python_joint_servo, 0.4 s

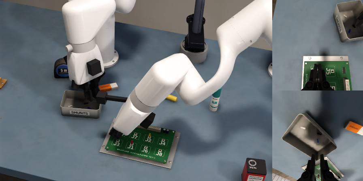R joints -20 -30 23 172 40 33 103, 338 -322 84, 16 16 -97, -70 71 0, 12. L joints 22 51 36 89 -9 31 -51, 464 -226 57, -8 -44 -90, -98 19 0, 1. Camera 1351 -144 996, -75 -3 -66, -8 100 4
right.servo_j([-0.358, -0.521, 0.402, 2.994, 0.691, 0.576, 1.795])
right.gripper.move(0.012)
left.servo_j([0.378, 0.889, 0.622, 1.554, -0.161, 0.547, -0.890])
left.gripper.move(0.001)

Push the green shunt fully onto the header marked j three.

left.servo_j([0.380, 0.897, 0.618, 1.560, -0.164, 0.535, -0.891])
left.gripper.move(0.000)
